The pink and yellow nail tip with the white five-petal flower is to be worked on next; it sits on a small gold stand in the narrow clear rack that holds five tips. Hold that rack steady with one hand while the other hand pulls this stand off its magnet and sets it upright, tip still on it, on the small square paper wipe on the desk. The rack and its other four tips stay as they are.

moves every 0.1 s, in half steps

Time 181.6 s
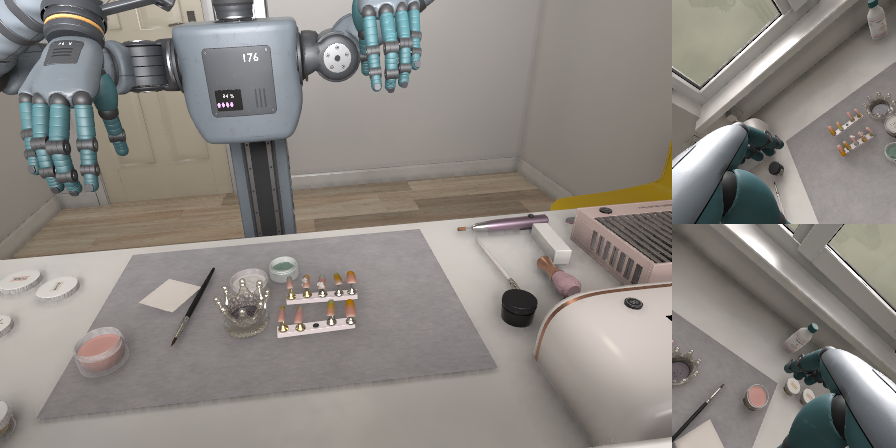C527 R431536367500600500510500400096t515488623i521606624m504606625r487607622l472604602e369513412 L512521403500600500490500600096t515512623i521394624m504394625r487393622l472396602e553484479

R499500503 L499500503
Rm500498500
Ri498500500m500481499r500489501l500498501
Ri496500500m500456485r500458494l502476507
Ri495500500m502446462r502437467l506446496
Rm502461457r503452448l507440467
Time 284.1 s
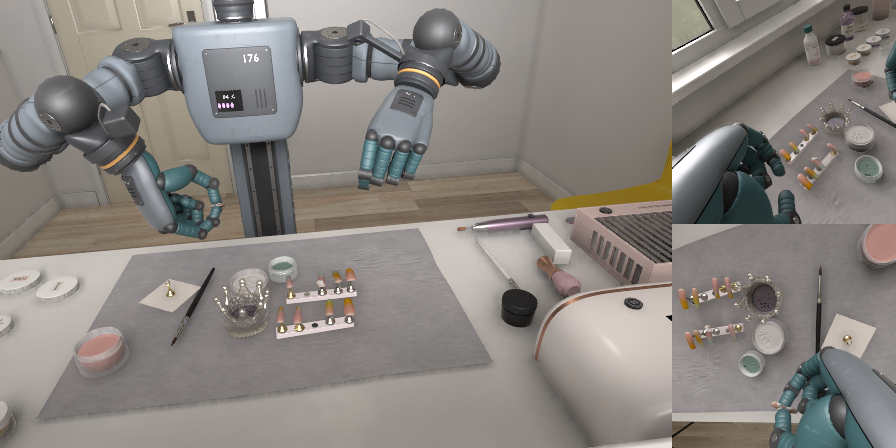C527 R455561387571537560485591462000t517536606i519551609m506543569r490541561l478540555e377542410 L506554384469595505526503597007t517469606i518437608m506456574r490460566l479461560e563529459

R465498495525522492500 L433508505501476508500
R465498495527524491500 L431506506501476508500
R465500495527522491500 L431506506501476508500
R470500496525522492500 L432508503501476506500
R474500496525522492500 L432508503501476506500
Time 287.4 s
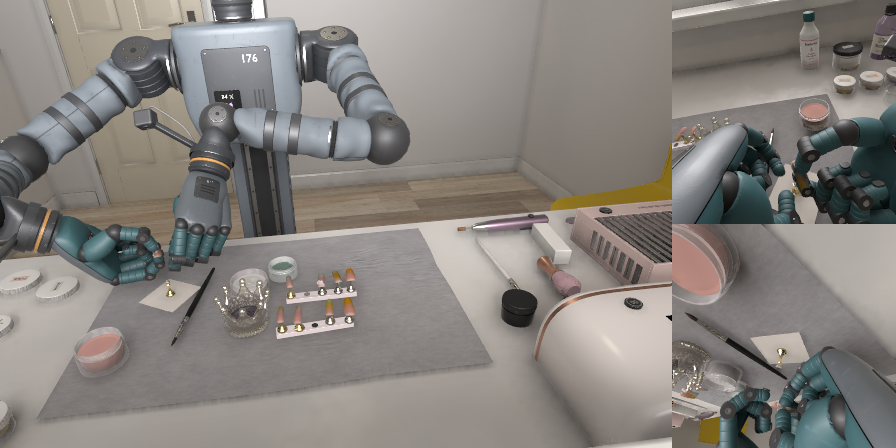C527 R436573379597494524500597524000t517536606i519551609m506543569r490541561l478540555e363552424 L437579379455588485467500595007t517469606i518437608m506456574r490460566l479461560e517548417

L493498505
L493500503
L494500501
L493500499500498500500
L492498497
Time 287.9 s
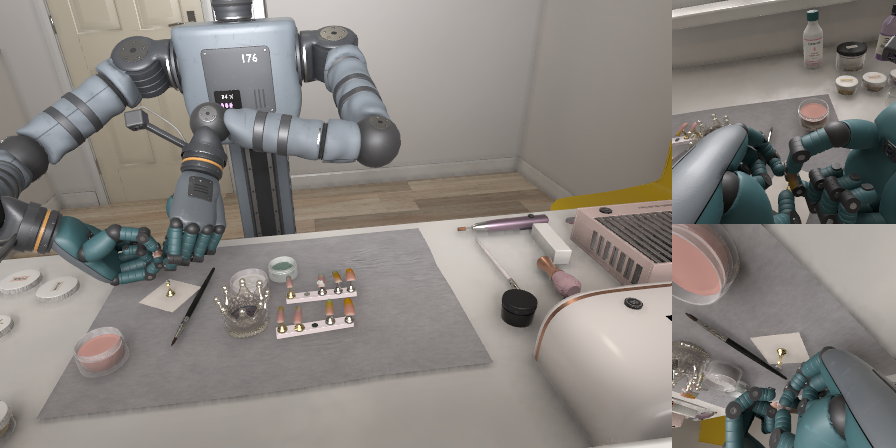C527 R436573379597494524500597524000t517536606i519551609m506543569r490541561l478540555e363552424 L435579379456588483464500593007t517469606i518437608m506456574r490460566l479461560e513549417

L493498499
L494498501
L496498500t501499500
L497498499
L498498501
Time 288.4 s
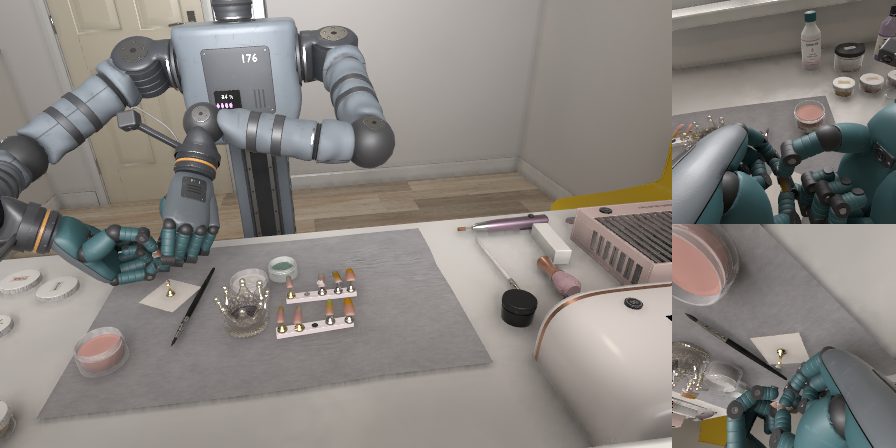C527 R436573379597494524500597524000t517536606i519551609m506543569r490541561l478540555e363552424 L433579378456588483463500593007t517469606i518437608m506456574r490460566l479461560e511549416

hold
hold
hold
Ri501498498 L500500500
Rr500500501 L498500501
Rl501499501 L498500501t501498500
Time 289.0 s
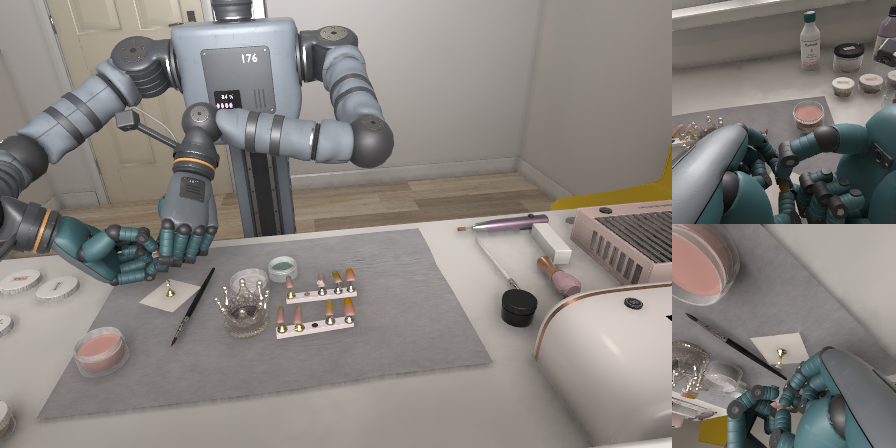C527 R436573379597494524500597524000t517536606i520551608m506543569r490541561l478540555e363552424 L433579378456588483463500593007t517469607i518437608m506456574r490460566l479461560e511549416

Ri500498499m500500501
Rr500500501
Rt501501499m500500502l500500501 L501500502
Rr500500501
Rl500500501
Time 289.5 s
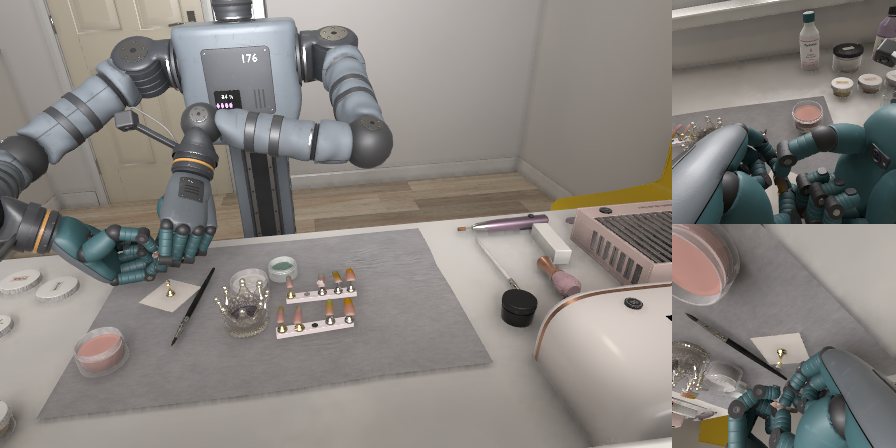C527 R436573379597494524500597524000t518536606i519552608m506543571r491541562l479540557e363552424 L433579378456588483463500593006t517468607i518437608m506456574r490460566l479461560e510549416

Rr500500501 Lt501498499
Rm500500501
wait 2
Rt500501500i500499500
Rt500501500i500501500
Rt500499500
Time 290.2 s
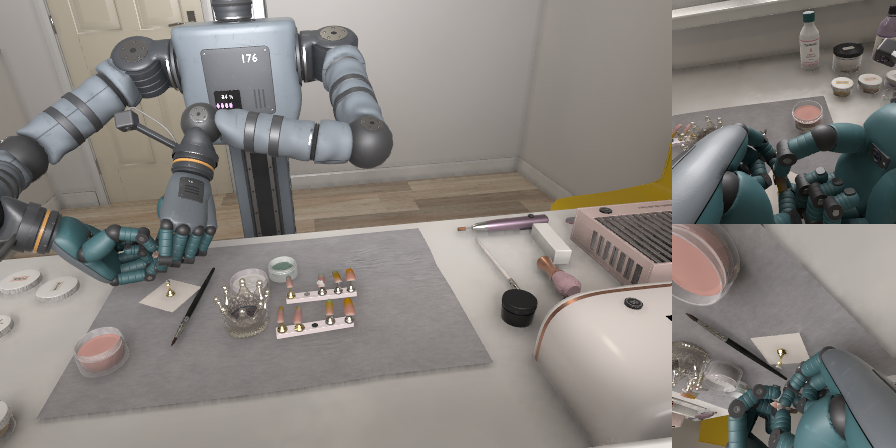C527 R436573379597494524500597524000t518536606i519552609m506543572r491541563l479539557e363552424 L433579378456588483463500593006t518468606i518437608m506456574r490460566l479461560e510549416

Rt500498500i500502500
Rt500497500i500503500m500500499
Rt500497500i499504500
Rt500495501i498510500m500500501r500500501l500500501
Rt500498500i498511500m500500502r500500502
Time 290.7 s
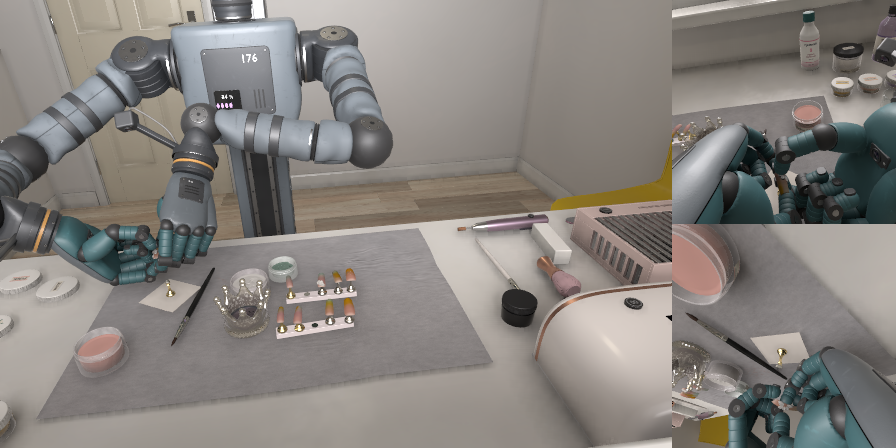C527 R436573379597494524500597524003t518532606i519556608m506543571r491541564l479539558e363552424 L433579378456588483463500593006t518468606i518437608m506456574r490460566l479461560e510549416

Rt500501500i498509500m500500503l500500502 Lt500499499
Ri499506500m500500503
Rt500501500 Lt501498499
Rm499501502r500500501
Ri499500501
hold
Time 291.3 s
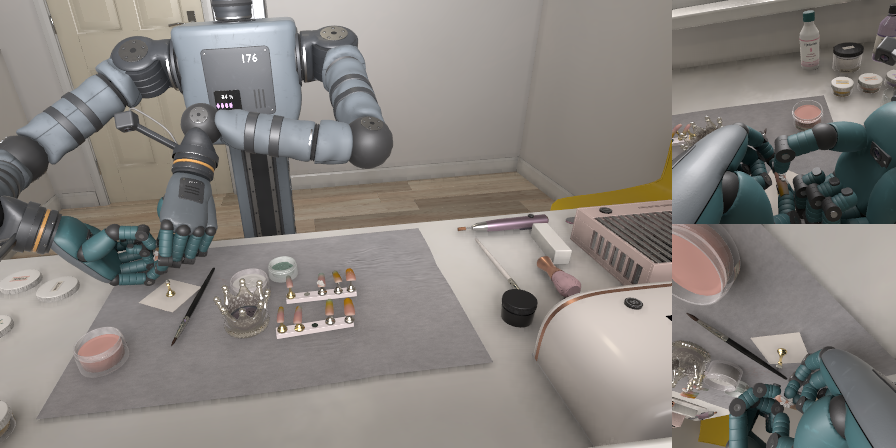C527 R436573379597494524500597524007t518532606i518565608m506544575r491541566l479539559e363552424 L433579378456588483463500593007t517469606i518437608m506456574r490460566l479461560e510549416

Ri500499501
Ri500498501
R502498504i500498500
Lt502498499
Ri500499500m501500500
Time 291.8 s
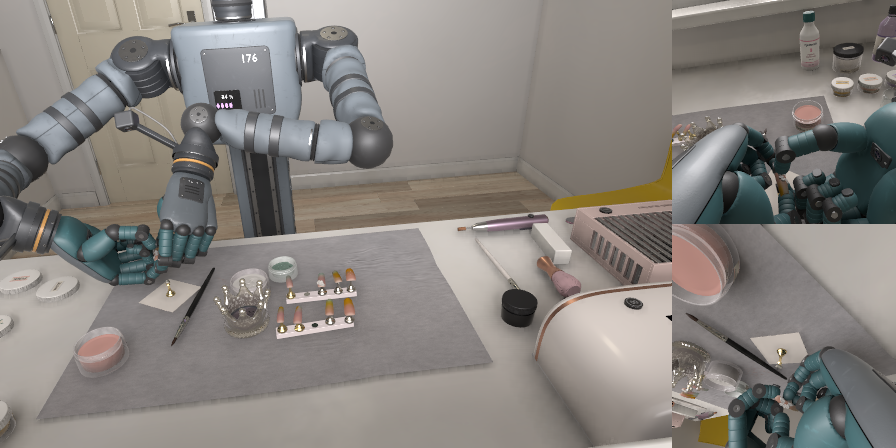C527 R436573379597494524500597524006t518533606i518563608m506544575r491541566l479539559e363552424 L433579378456588483463500593007t518469606i518437608m506456574r490460566l479461560e510549416

Ri500498500
Lt501498500
hold
Rm500501499
hold
Ri499500500m499500500
hold
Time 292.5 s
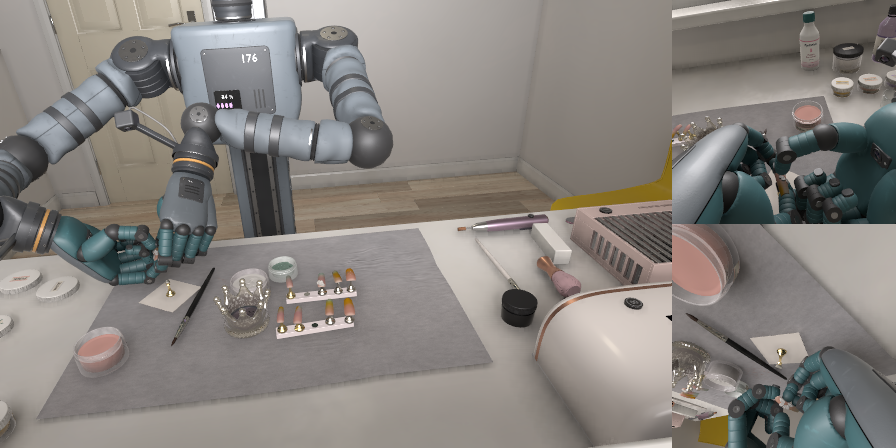C527 R436573379597494524500597524005t518533606i518561608m506544574r491541566l479539559e363552424 L433579378456588483463500593006t518468606i518437608m506456574r490460566l479461560e510549416

R501498502
R498498501
R495498498
R489498496 Lt500497500
R485498496 Lt499498500
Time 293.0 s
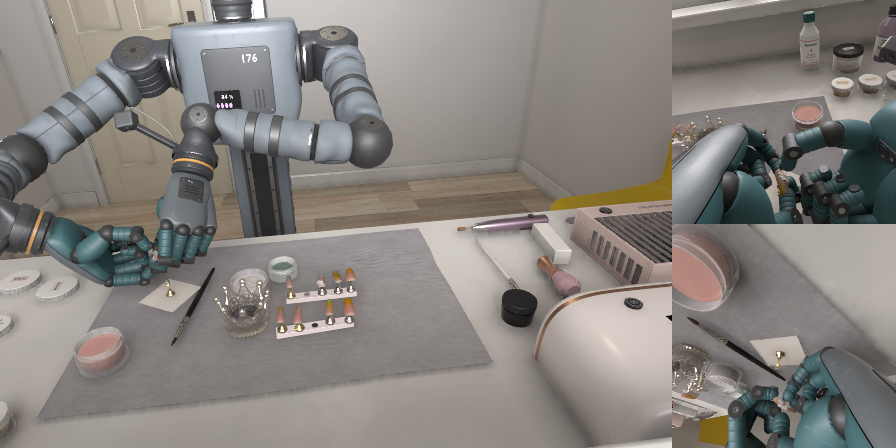C527 R434573378597494524500597524005t518533606i518561608m506544575r491541566l479539559e363552424 L433579378456588483463500593005t519467606i518437608m506456574r490460566l479461560e510549416

R481498495
R478496494
R475494493 L503500501t500501500
R475490493i500501500 L506502498t500502500
R478488494i500501500 L507506495
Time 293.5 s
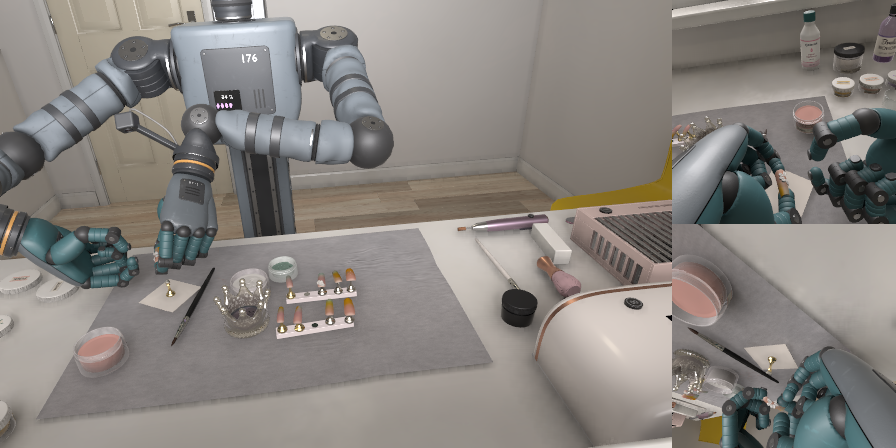C527 R427571375597494524500597524005t518533606i518562608m506544575r491541566l479539559e362550424 L433579377456588483463500593006t518468606i518437608m506456574r490460566l479461560e511549416

R482486494i500500499 L507510495
R485488496i500499500 L509512496
R490492498 L509516496
R496494500 L507518497
L506518498e505502502
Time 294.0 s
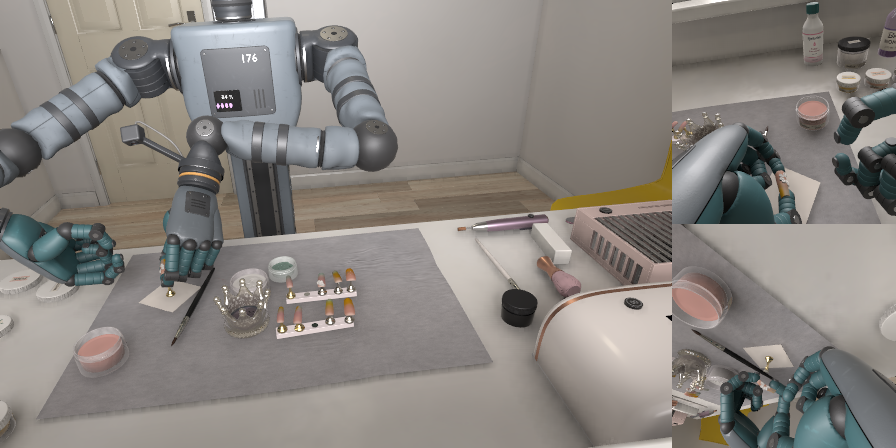C527 R424569374597494524500597524005t518533606i518561608m506544574r491541566l479539559e362548423 L435584375456588483463500593006t518468606i518437608m506456574r490460566l479461560e513551417

L502518499
L503518501
L502514504
L503510501
L503506501
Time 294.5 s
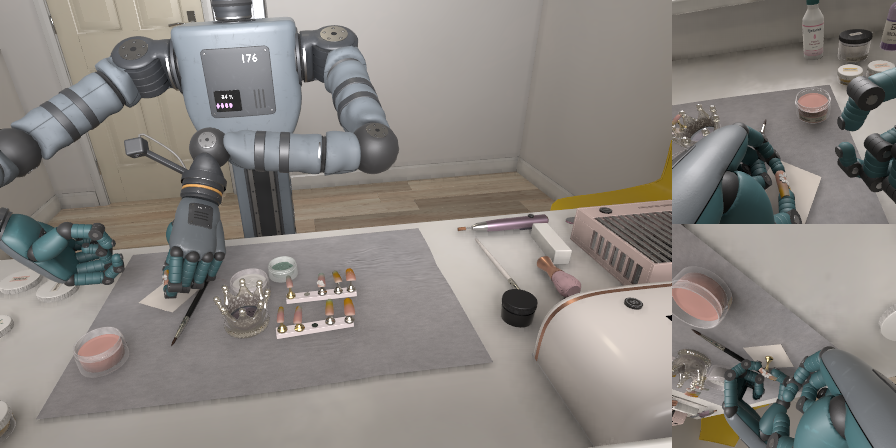C527 R424569374597494524500597524005t518533606i518561608m506544574r491541566l479539559e362548423 L435588375456588483463500593006t518468606i518437608m506456574r490460566l479461560e513552418

hold
L501500502
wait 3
L502500504
hold
L501502502
L501502502
L501502502
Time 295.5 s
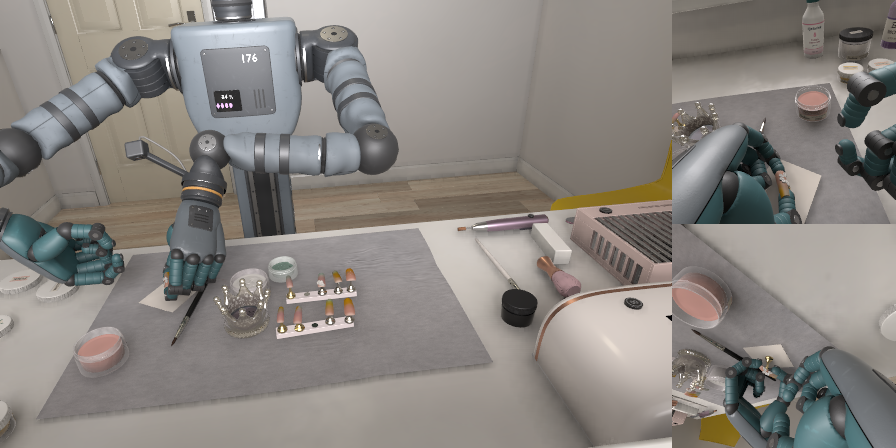C527 R424569374597494524500597524005t518533606i518561608m506544574r491541566l479539559e362548423 L435589375456588483463500593006t518468606i518437608m506456574r490460566l479461560e513553418

L501502502
L501502502
L502502504
L503502503
L503502501
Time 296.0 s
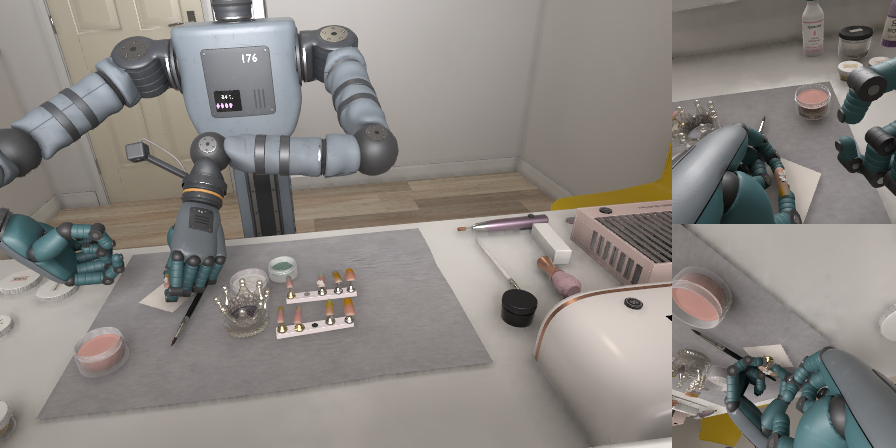C527 R424569374597494524500597524005t518533606i518561608m506544574r491541566l479539559e362548423 L435589375456588483463500593006t518468606i518437608m506456574r490460566l479461560e513553419

L501502502
L501502502
hold
hold
hold
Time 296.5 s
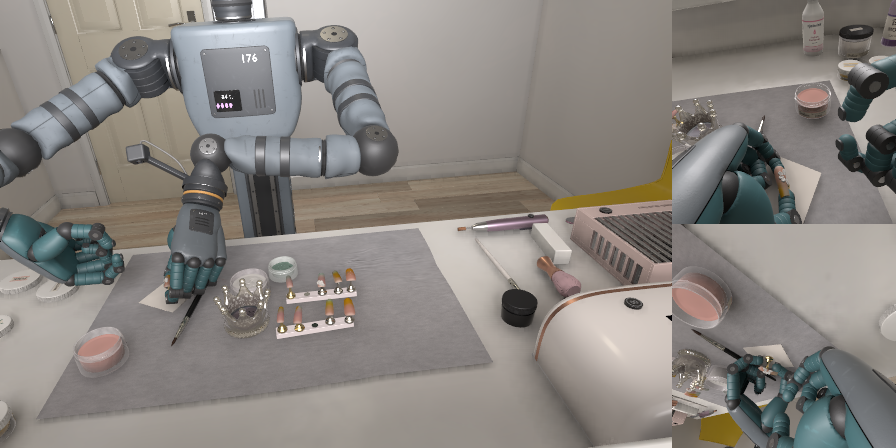C527 R424569374597494524500597524005t518533606i518561608m506544574r491541566l479539559e362548423 L435590375456588483463500593006t518468606i518437608m506456574r490460566l479461560e513553419

hold
hold
hold
hold
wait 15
Lt500503500i500497500
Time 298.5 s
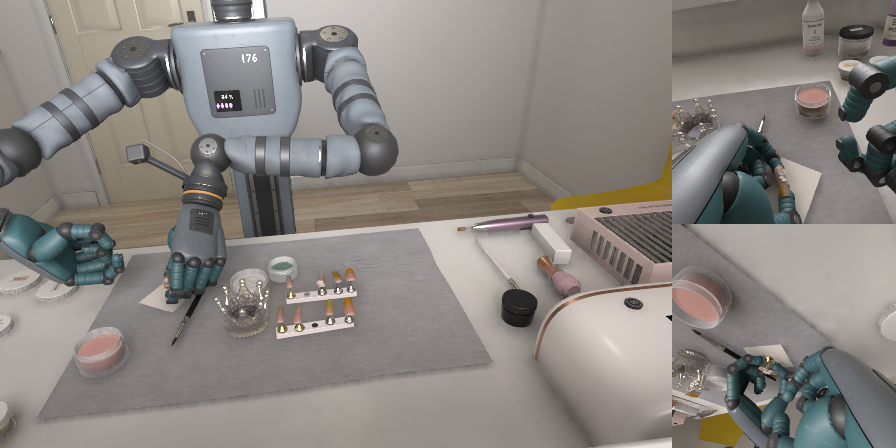C527 R424569374597494524500597524005t518533606i518561608m506544574r491541566l479539559e362548423 L435590375456588483463500593006t518468606i518437608m506456574r490460566l479461560e513553419

Lt499508501i499493500
hold
Lt499504500
hold
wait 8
L502500504
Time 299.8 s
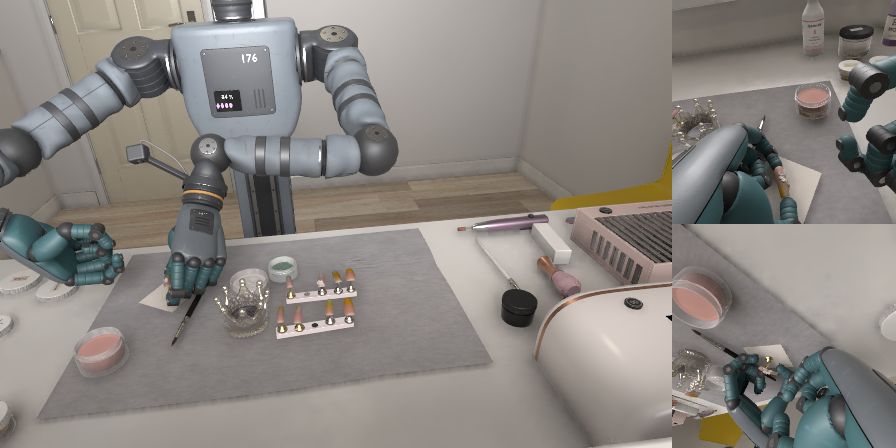C527 R424569374597494524500597524005t518533606i518561608m506544574r491541566l479539559e362548423 L435590375456588483463500593017t517475607i517430608m506456574r490460566l479461560e513553419

L502500506
L505498507
L507498506
L509498507
L511496506
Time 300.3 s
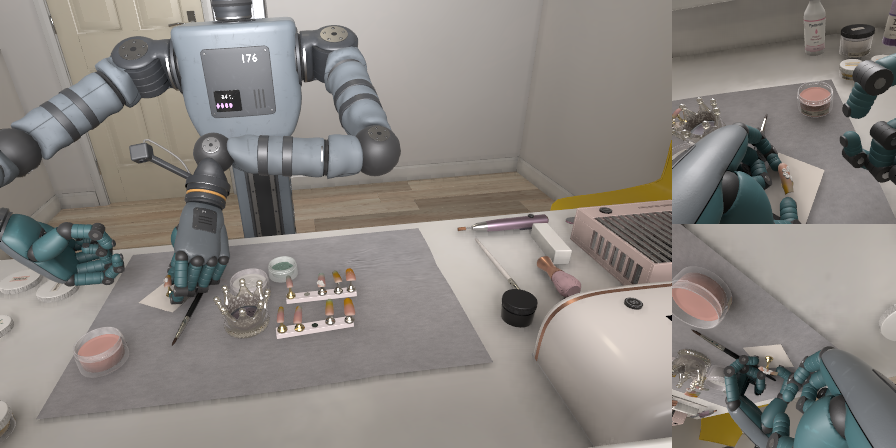C527 R424569374597494524500597524005t518533606i518561608m506544574r491541566l479539559e362548423 L436590376456588483463500593017t517475607i517430608m506456574r490460566l479461560e514553419

L514492507
L514488507
L514482507497500499500
L511476506492502497500
L506470504484502494500e499484492
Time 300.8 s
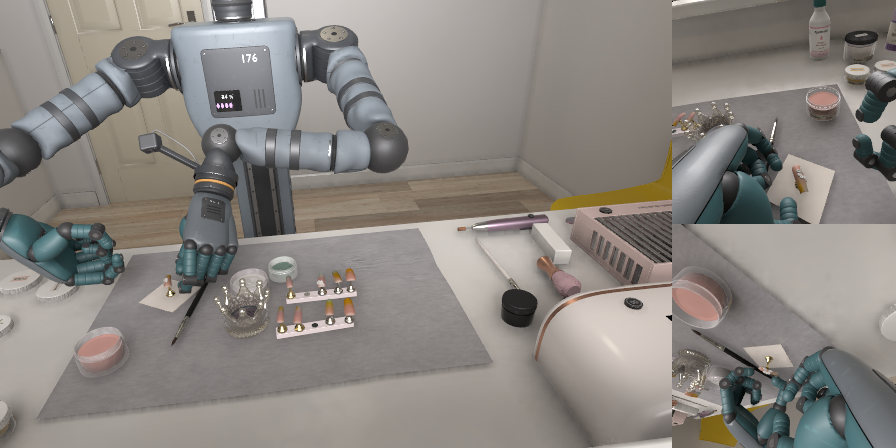C527 R424569374597494524500597524005t518533606i518561608m506544574r491541566l479539559e362548423 L439586377457588481464503593017t517475607i517430608m506456574r490460566l479461560e517552419

L501466502477500492500e493482490
L496464502472500490500
L494466502471502488500
L494470501471502488500
L493476499474500489500
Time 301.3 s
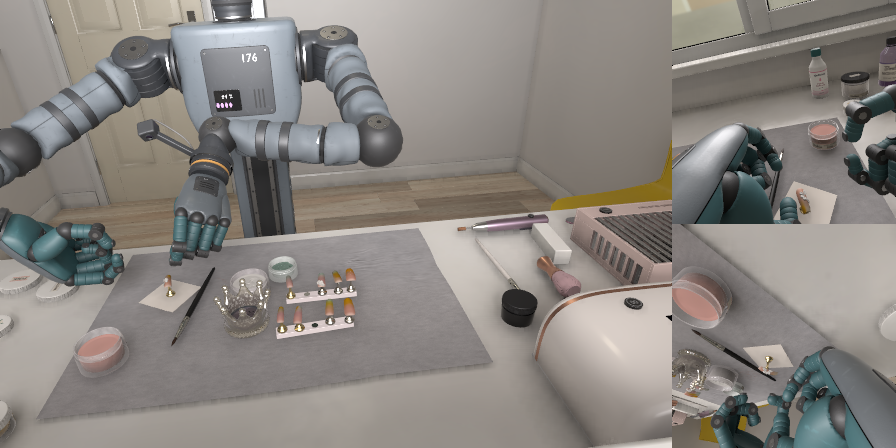C527 R424569374597494524500597524005t518533606i518561608m506544574r491541566l479539559e362548423 L438577376465585460466529590017t517475607i517430608m506456574r490460566l479461560e514549417

L495484498477500492500
L497490499482500493500
L498494501489500496500
L501498502
hold
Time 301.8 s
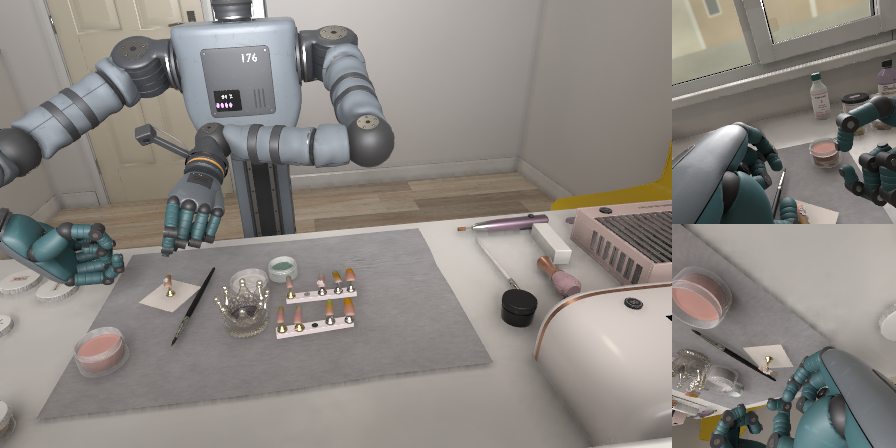C527 R424569374597494524500597524005t518533606i518561608m506544574r491541566l479539559e362548423 L437574375470580448468542585017t517475607i517430608m506456574r490460566l479461560e511548416

hold
Lt501500500i500499500
Lt513494503i500492503m500500505r500500501
Lt536476500i500469509m498489532r499500517l500501506
Lt546458489i504444500m497447551r496474548l497492529
Lt535445475i508445489m498403527r493422545l487457543
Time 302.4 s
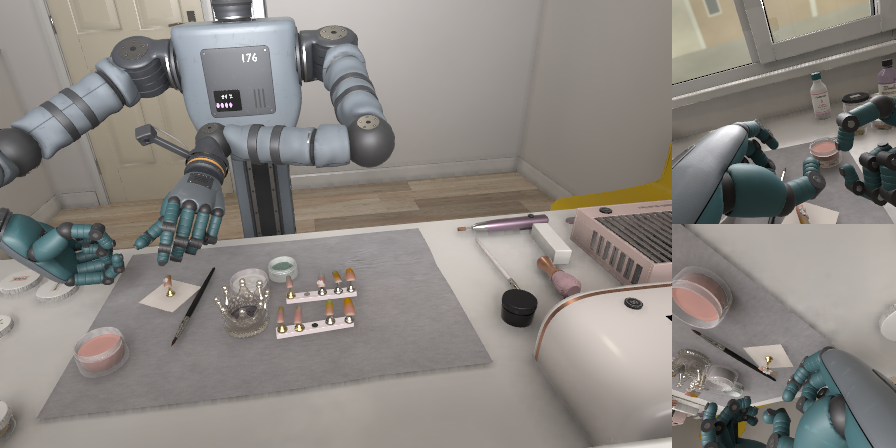C527 R424569374597494524500597524005t518533606i518561608m506544574r491541566l479539559e362548423 L437574375469580449468542585026t561445604i519384614m503424623r488448606l479458582e511548416

Lt506444467i509462481m500406491r494403513l478425521
Lt490461474i506486490r496427482l483433497
Lt489482487i503494495m501489492r500479488l493468488
Lt495499501i497508509m500508507r500498497l499491494
Lt497515511i491537525m499545520r501524514l500504503
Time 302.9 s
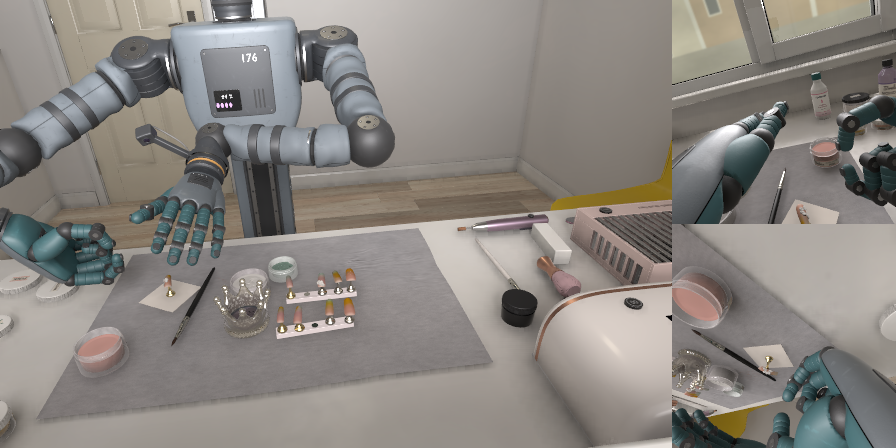C527 R424569374597494524500597524005t518533606i518561608m506544574r491541566l479539559e362548423 L438574375469580449468542585023t560399576i524364606m504359613r483365606l458385592e511548416

Lt488529515i491569528m500587501r504566510l506534512
Lt477540508i495573514m502588462r506590476l516569495
Lt469542496i500554500m503552454r506566451l518565465
Li501524496r503525455l505537461
Lt485516495i500507498m501503493l505507475
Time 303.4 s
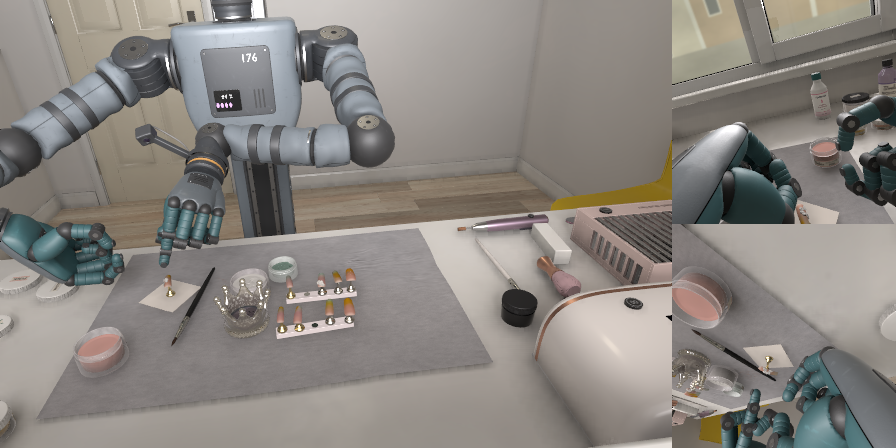C527 R424569374597494524500597524005t518533606i518561608m506544574r491541566l479539559e362548423 L437574375469580449468542585000t528453584i517451625m506456580r490460570l476462566e511548416

Lt494504497m500501494r500500493l503500494
L501500502t498501498l501499496
L500508504t499500498
L498514505e497502499
L498516505
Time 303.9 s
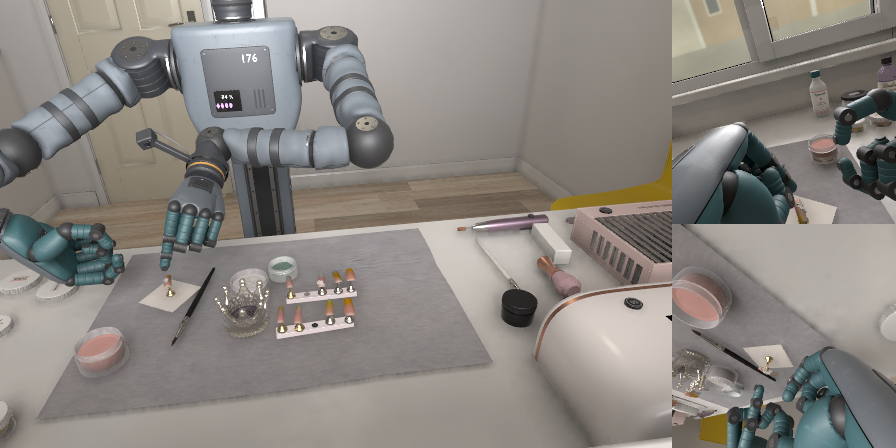C527 R424569374597494524500597524005t518533606i518561608m506544574r491541566l479539559e362548423 L437577376469580449468542585000t522456581i517452624m506457575r490460566l478461560e511549416

L497516503t499500499
L499514503
L502512504
L502508504
L501506502
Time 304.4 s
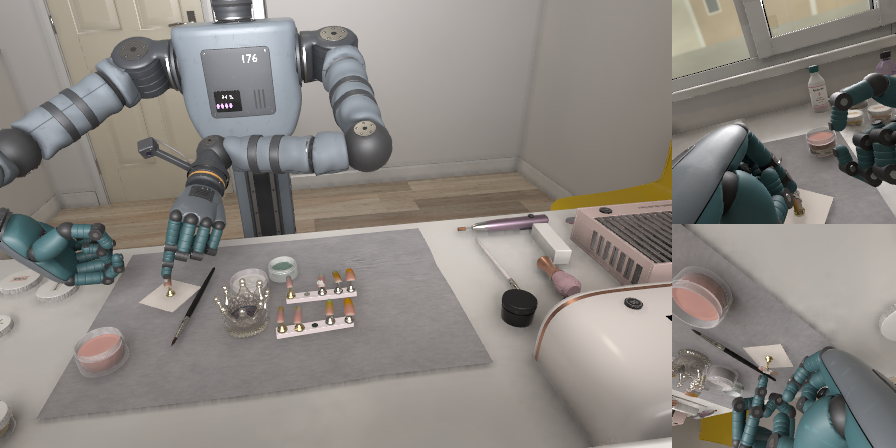C527 R424569374597494524500597524005t518533606i518561608m506544574r491541566l479539559e362549423 L437580376470580449468542585000t521456580i517453624m506457575r490460566l478461560e510551417

hold
hold
hold
L500500504487502495500
L499502507476502491500
L499502507482500494500
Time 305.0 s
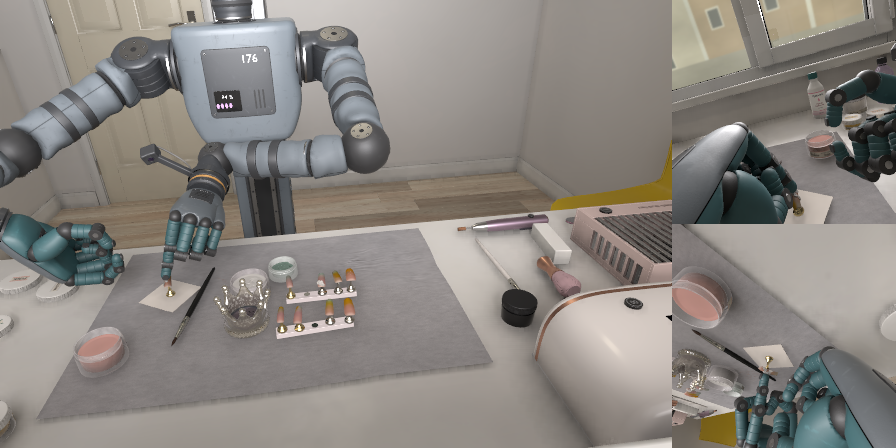C527 R424569374597494524500597524005t518533606i518561608m506544574r491541566l479539559e362549423 L436580376472576442470551581000t521456580i517453624m506457575r490460566l478461560e509552417

L502502504
L501502502
L501502502
L501502502
hold
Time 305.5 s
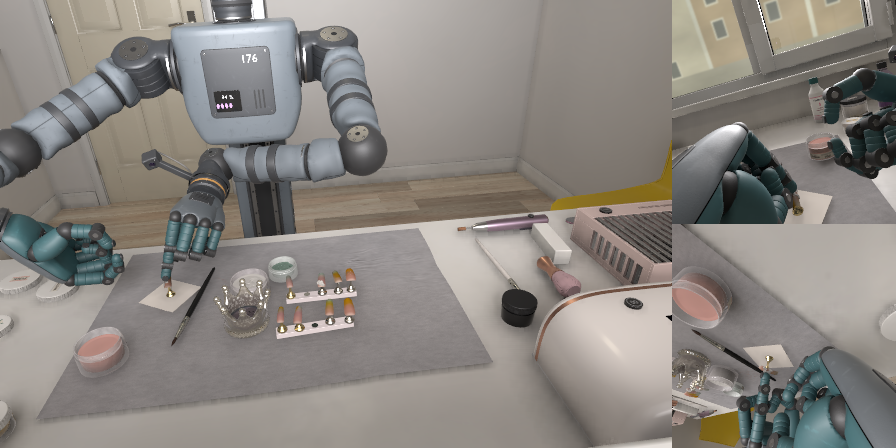C527 R424569374597494524500597524005t518533606i518561608m506544574r491541566l479539559e362549423 L436581376472575440470553579000t521456580i517453624m506457575r490460566l478461560e508552417

hold
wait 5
L501496502
hold
L501494502
L502492504e498490496
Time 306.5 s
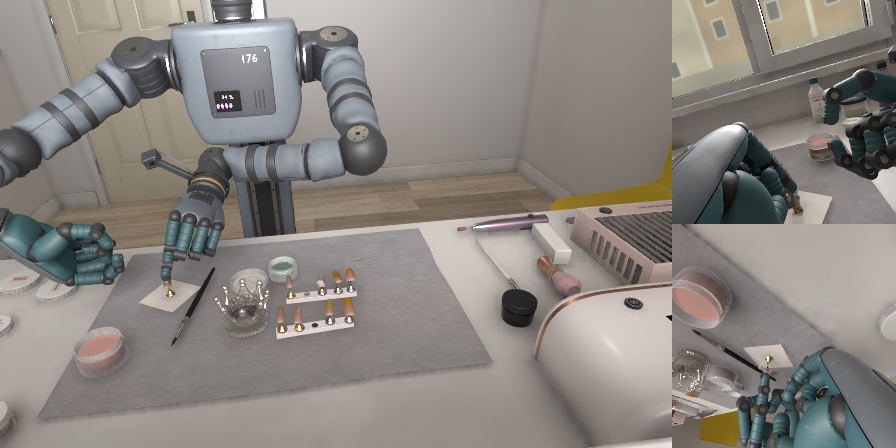C527 R424569374597494524500597524005t518533606i518561608m506544574r491541566l479539559e362549423 L436581376472575440470553580000t521456580i517453624m506457575r490460566l478461560e508552417

L503490503
L503486501
L503482501
L501478502
L501476502
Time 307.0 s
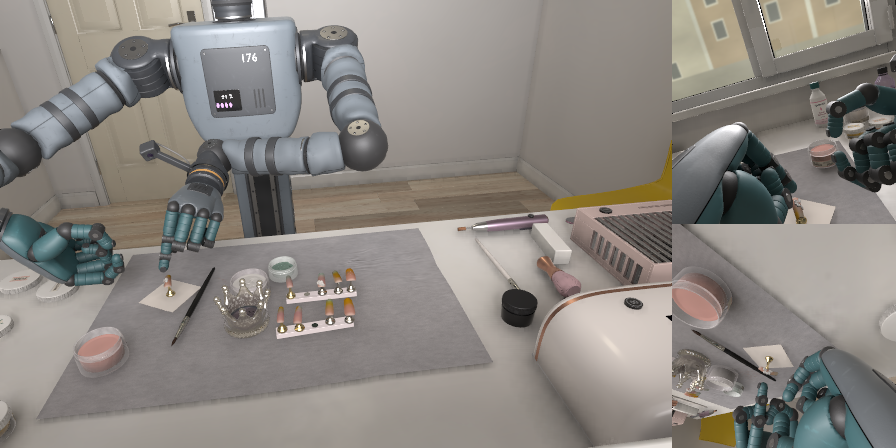C527 R424569374597494524500597524005t518533606i518561608m506544574r491541566l479539559e362548423 L436577376472575440470553580000t521456580i517453624m506457575r490460566l478461560e508550416

L501476502
L501478502
L501486502
hold
hold
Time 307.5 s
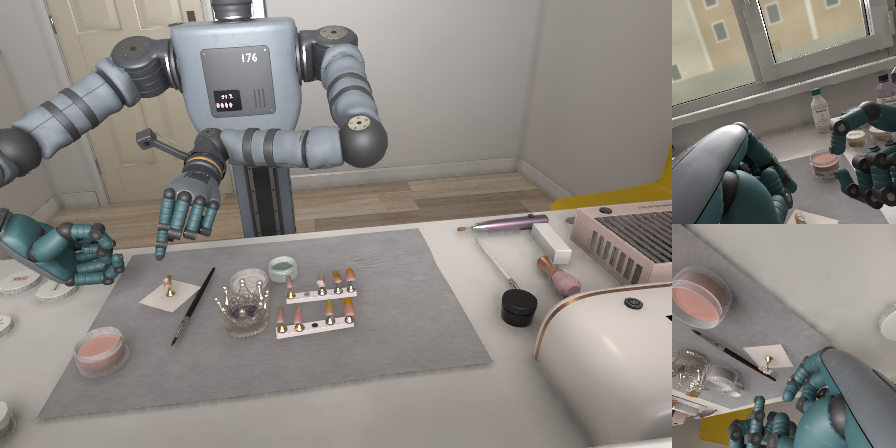C527 R424569374597494524500597524005t518533606i518561608m506544574r491541566l479539559e362548423 L436572376472575440470553580000t521456580i517453624m506457575r490460566l478461560e508548415

R490486502 L508474503e506482493
R478472501 L517450504
R471464499 L537438504
R470464500 L554438503
R471462499 L564446503e562466508
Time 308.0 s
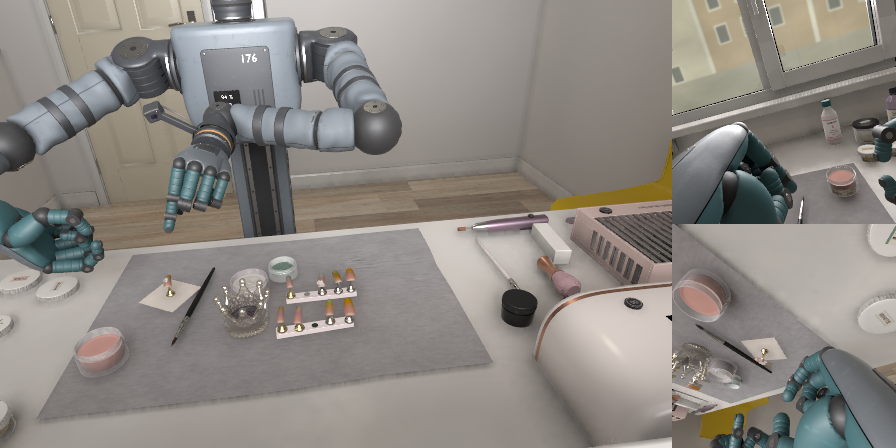C527 R418562374597494524500597524005t518533606i518561608m506544574r491541566l479539559e360545423 L443560377472575440470553580000t521456580i517453624m506457575r490460566l478461560e515542415

R471462499 L571452502e570466516
R471462499 L572456502e576470524
R472464501 L569460503e569474529
R478472501 L555468502e553478527
R483478501 L540476502
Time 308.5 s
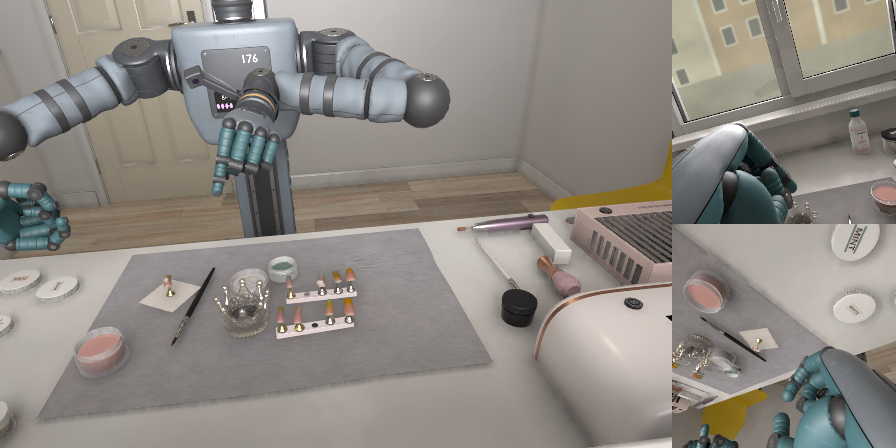C527 R410553373597494524500597524005t518533606i518561608m506544574r491541566l479539559e359541422 L461549377472575440471553580000t521456580i517453624m506457575r490460566l478461560e534534421

L522486501
R499496503
hold
hold
hold
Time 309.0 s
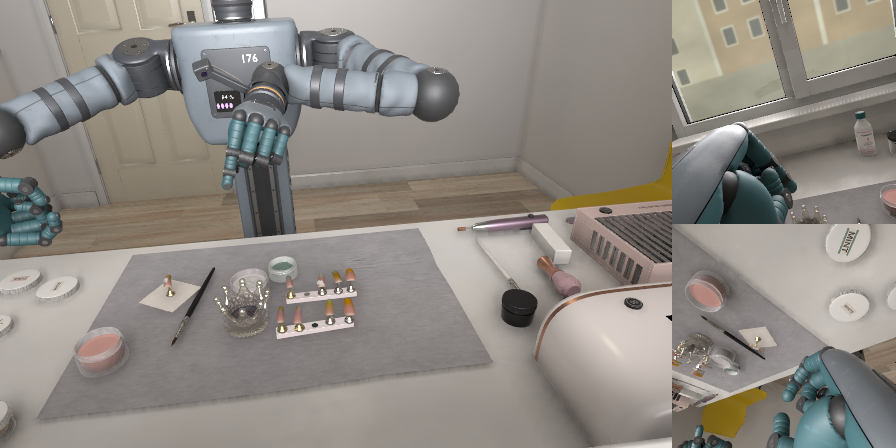C527 R408552373597494524500597524005t518533606i518561608m506544574r491541566l479539559e359540422 L464547377472575440471553580000t521456580i517453624m506457575r490460566l478461560e537533423

hold
hold
hold
hold
hold
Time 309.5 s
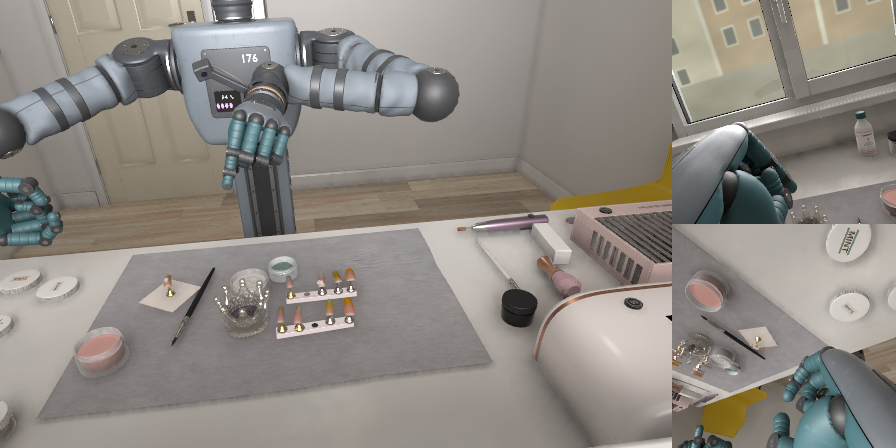C527 R408552373597494524500597524005t518533606i518561608m506544574r491541566l479539559e359540422 L464547377472575440471553579000t521456580i517453624m506457575r490460566l478461560e537533423

done
